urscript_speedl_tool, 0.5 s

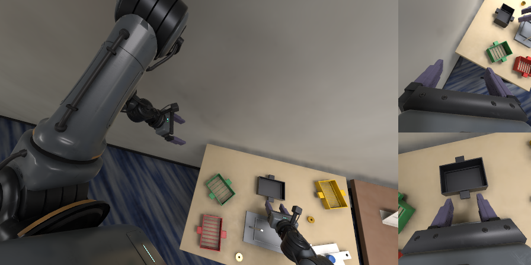R 346 795 26, 15 78 61, 97 0 -23, 54. L -77 607 313, 58 81 4, 7 0 -100, 94. Base. Head 46 63. Camera 872, 0 89 45, 100 0 0

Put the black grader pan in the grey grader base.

speedl(in_tool([-0.014, 0.001, 0.049, 0.00, 0.00, 0.00]), a=5) # right
rq_move(109) # right
speedl(in_tool([0.000, 0.000, 0.000, 0.00, 0.00, 0.00]), a=5) # left
rq_move(0) # left
set_base([0.000, 0.000, 0.000])
set_head([0.00, 0.00])
